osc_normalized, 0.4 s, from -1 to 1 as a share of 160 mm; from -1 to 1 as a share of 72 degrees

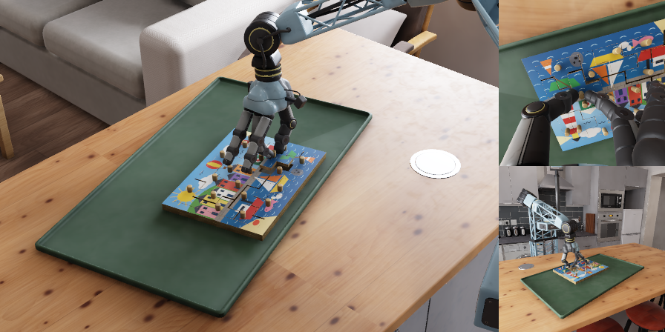R 745 -291 66, -11 11 -99, 34 94 7, 9, tips 0 -18 176, 30 116 164, 0 14 178, -30 116 164. Base. Camera 73 1161 1160, 37 -73 -58, -90 -44 -3

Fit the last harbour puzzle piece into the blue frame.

[0.004, -0.001, -0.021, 0.000, 0.000, 0.000, 1.00, 0.000, 0.000, 0.000, 0.000, 0.000, 0.000, 0.000, 0.000, 0.000, 0.000, 0.000, 0.000, 0.000, 0.000, 0.000]
